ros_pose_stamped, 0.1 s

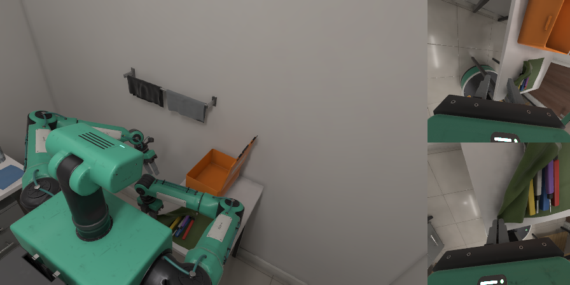R 394 136 47, 1 -13 -99, 1 -99 13, 2. L 559 269 128, 0 -50 -87, 1 -87 50, 39. Base. Camera -138 -368 1063, 72 33 -61, 49 -87 10
right_pose: {position: {x: 0.3939, y: 0.1357, z: 0.0470}, orientation: {x: 0.998, y: 0.007, z: 0.007, w: 0.068}}
right_gripper: {position: 0.0018}
left_pose: {position: {x: 0.5586, y: 0.2693, z: 0.1281}, orientation: {x: 0.966, y: 0.004, z: -0.003, w: 0.257}}
left_gripper: {position: 0.0391}
base: {forward: 0.0000, left: 0.0000, turn_left: 0.000}

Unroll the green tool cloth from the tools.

right_pose: {position: {x: 0.3939, y: 0.1356, z: 0.0471}, orientation: {x: 0.998, y: 0.007, z: 0.007, w: 0.068}}
right_gripper: {position: 0.0029}
left_pose: {position: {x: 0.5585, y: 0.2691, z: 0.1282}, orientation: {x: 0.966, y: 0.004, z: -0.003, w: 0.257}}
base: {forward: 0.0000, left: -0.0001, turn_left: 0.000}
